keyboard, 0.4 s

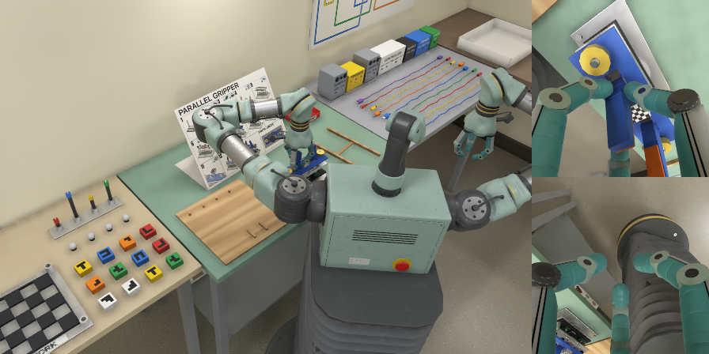R 648 881 1095, 0 100 0, -30 0 -95, 31, tips 0 -24 146, 20 12 147, -20 12 147. L 130 1001 1167, 2 100 0, -64 1 77, 14, tips 0 12 146, 15 -9 145, -14 -9 146. Base. Camera 1130, 2 67 74, 100 -3 0

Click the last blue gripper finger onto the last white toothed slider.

R> x1 L> z9 thumb 0 15 5 index 21 -9 9 middle -21 -9 9
